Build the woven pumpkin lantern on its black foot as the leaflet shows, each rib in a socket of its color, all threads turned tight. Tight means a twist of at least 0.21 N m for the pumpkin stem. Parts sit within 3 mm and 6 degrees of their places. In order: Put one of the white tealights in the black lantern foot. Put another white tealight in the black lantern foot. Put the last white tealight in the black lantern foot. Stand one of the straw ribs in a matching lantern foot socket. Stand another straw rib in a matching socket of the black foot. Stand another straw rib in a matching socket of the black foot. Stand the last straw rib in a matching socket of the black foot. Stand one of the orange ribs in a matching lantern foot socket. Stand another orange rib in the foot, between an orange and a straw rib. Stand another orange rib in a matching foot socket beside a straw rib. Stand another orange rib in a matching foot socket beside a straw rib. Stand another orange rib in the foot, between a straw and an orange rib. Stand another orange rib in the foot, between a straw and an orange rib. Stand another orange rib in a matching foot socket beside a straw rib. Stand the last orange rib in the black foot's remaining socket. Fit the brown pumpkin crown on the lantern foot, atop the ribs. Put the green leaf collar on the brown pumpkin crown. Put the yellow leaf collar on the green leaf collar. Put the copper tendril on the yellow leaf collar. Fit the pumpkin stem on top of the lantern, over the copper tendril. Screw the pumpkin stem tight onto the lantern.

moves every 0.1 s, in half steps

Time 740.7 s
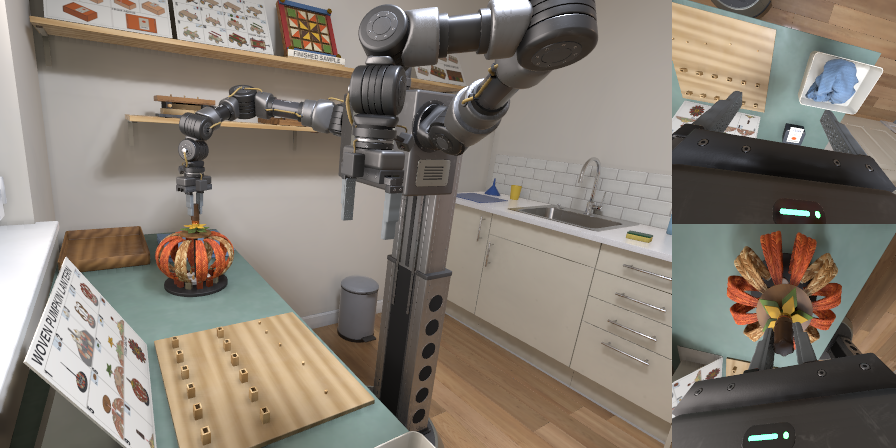C514 R385584567500600499550501586026e415487613 L515541401500600500550500413110e575460396

R502498501500612500500
R500498500500618500500
R500498500500618500500
R500498500498618499500e500514503
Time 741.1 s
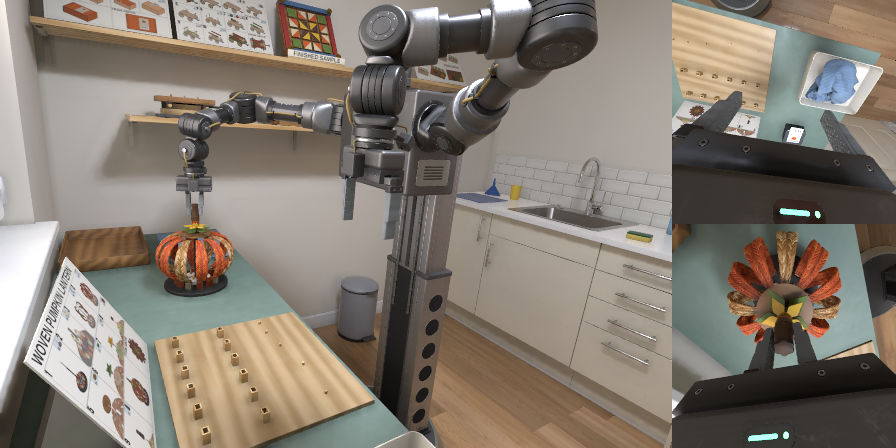C514 R385584567500600500599500513026e415491615 L515541401500600500550500413110e575460396

R500498500498618499500
R500498500500618500500e500502500
R500498500500616500500e500498500
R500498500498618499500e500494503
